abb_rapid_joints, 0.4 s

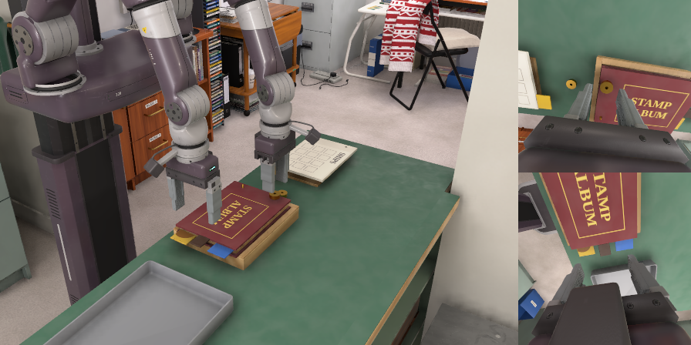R joints 1 32 33 94 1 20 -92, 436 -192 133, 1 1 -100, 100 0 1, 81. L joints -20 50 24 77 0 29 -161, 481 35 97, 0 0 -100, -3 -100 0, 44. Torso joints 855. Base. Camera 1049 -892 747, -48 72 -50, 84 55 -1
T_ROB_R: MoveAbsJ [0.6,32.3,32.8,94.2,0.9,20.1,-91.6], vmax, fine, tool0;
T_ROB_R: g_MoveTo 81.5;
T_ROB_L: MoveAbsJ [-20.1,50.0,23.6,77.5,-0.3,28.6,-161.3], vmax, fine, tool0;
T_ROB_L: g_MoveTo 44.4;
Set_torso [855.4];
Set_base [0.0,0.0,0.0];

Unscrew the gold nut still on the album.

T_ROB_R: MoveAbsJ [0.6,32.4,32.8,94.2,1.0,20.1,-91.6], vmax, fine, tool0;
T_ROB_L: MoveAbsJ [-20.4,50.5,23.3,76.9,-0.5,29.1,-164.0], vmax, fine, tool0;
Set_base [0.1,-0.1,0.0];
